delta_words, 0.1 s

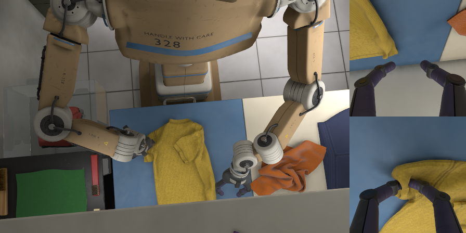R -115 1139 10, 7 99 -11, 82 1 58, 2, tips 0 -12 143, 0 8 143. L 201 1057 -144, -4 81 -59, 100 0 -7, 44, tips 0 31 146, 0 -30 147. Base. Camera 1972, 0 99 12, 100 0 0

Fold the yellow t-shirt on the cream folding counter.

R down 2 tipaway 0 open 21t500490503i500513503 L right 0 open 1t500500500i500500500 B500500500
